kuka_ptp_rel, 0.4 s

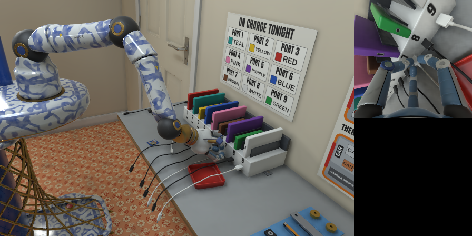R joints 34 73 -24 81 -61 -57 -136, 597 -401 820, 83 0 -56, -56 1 -83, 13, tips 0 -6 143, 16 10 146, -15 10 146. Torso joints 578. Base. Camera 78 -1019 1367, 42 77 -47, 89 -46 4

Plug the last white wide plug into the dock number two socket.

PTP_REL {A1 0.25, A2 -2.58, A3 -0.77, A4 3.54, A5 -0.78, A6 -1.49, A7 -0.78}
GRIP(18.9)
SET_thumb({thumb_x 0.0, thumb_y -10.0, thumb_z 1.9})
SET_index({index_x 0.4, index_y -1.0, index_z 0.1})
SET_middle({middle_x 0.2, middle_y -1.5, middle_z 0.1})
